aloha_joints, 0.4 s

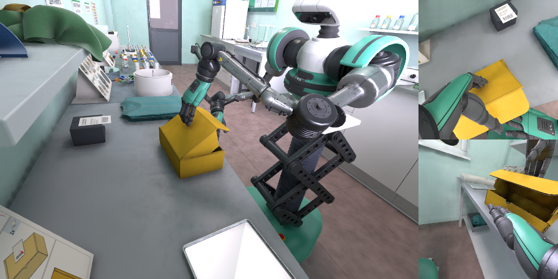R joints 4 33 -16 114 76 -60 -26, 388 -68 778, -16 48 -86, 65 71 27, 29, tips 56 104 75, 27 143 97, 5 153 102, -17 144 98, -40 123 85. L joints 75 17 -56 88 58 -99 72, 525 -19 949, -39 -30 -87, -89 -13 44, 96, tips 15 12 123, 21 -105 124, 4 -104 126, -13 -107 122, -28 -104 102. Torso joints 225. Base. Camera 733 662 1244, -31 -81 -50, -95 32 7
[1.312, 0.305, -0.981, 1.534, 1.021, -1.725, 1.264, 1.00, 0.015, 0.012, 0.123, 0.021, -0.105, 0.124, 0.004, -0.104, 0.126, -0.013, -0.107, 0.122, -0.028, -0.104, 0.102, 0.074, 0.575, -0.277, 1.994, 1.325, -1.041, -0.457, 0.31, 0.056, 0.104, 0.075, 0.027, 0.143, 0.097, 0.005, 0.153, 0.102, -0.017, 0.144, 0.098, -0.040, 0.123, 0.085, 0.225, 0.000, 0.000, 0.000]

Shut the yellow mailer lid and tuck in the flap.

[1.303, 0.252, -0.922, 1.269, 1.063, -1.606, 1.153, 1.00, 0.015, 0.012, 0.123, 0.021, -0.106, 0.124, 0.004, -0.105, 0.125, -0.013, -0.107, 0.121, -0.028, -0.104, 0.102, 0.077, 0.575, -0.278, 1.991, 1.325, -1.042, -0.455, 0.30, 0.056, 0.104, 0.075, 0.027, 0.143, 0.097, 0.005, 0.153, 0.102, -0.018, 0.145, 0.097, -0.040, 0.123, 0.085, 0.224, 0.000, 0.000, 0.000]
